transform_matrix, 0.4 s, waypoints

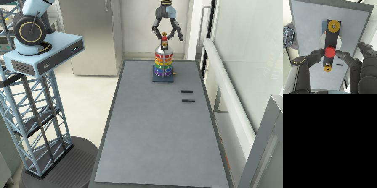R 542 512 267, 0 -2 -100, 90 44 -1, 29, tips 0 -27 175, 30 94 176, 0 26 177, -30 95 176. Base. Camera 1009 -757 787, -36 74 -57, 90 43 -1
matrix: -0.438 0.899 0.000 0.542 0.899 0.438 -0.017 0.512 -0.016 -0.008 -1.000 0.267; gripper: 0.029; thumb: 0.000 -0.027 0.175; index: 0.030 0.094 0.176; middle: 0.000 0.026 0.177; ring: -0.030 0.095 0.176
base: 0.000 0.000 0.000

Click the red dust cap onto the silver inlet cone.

matrix: -0.438 0.899 0.000 0.542 0.899 0.438 -0.017 0.512 -0.016 -0.007 -1.000 0.264; gripper: 0.015; thumb: 0.000 -0.017 0.172; middle: 0.000 0.010 0.172
base: -0.001 0.000 0.000
